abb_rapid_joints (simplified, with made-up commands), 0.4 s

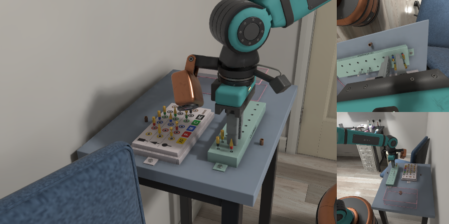R joints -60 -1 113 0 68 42, 337 487 44, 0 0 -100, -32 95 0, 17. Camera -24 1024 442, 63 -62 -47, -72 -69 -5
MoveAbsJ [-60.5,-1.2,113.5,0.0,67.7,41.7], v10, fine, tool0;
g_MoveTo 16.6;

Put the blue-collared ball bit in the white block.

MoveAbsJ [-60.4,-1.2,113.3,0.1,68.0,41.6], v10, fine, tool0;
g_MoveTo 2.3;
